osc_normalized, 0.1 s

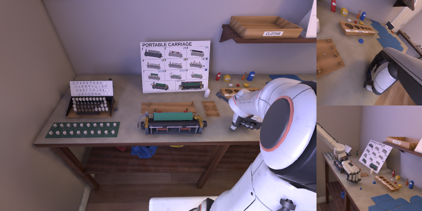R 486 -267 -2, 0 0 -100, 49 -87 0, 1, tips 24 50 155, 26 82 157, 9 61 105, -14 57 94, -30 56 85. Base. Camera 22 154 628, 71 -1 -71, -2 -100 0

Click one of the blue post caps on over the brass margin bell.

[0.000, 0.000, 0.000, 0.000, 0.000, 0.000, 1.00, 0.000, 0.024, -0.007, 0.001, -0.020, -0.012, 0.000, -0.006, -0.012, 0.000, -0.006, -0.013, 0.006, 0.000, -0.013, 0.000, 0.000, 0.000]
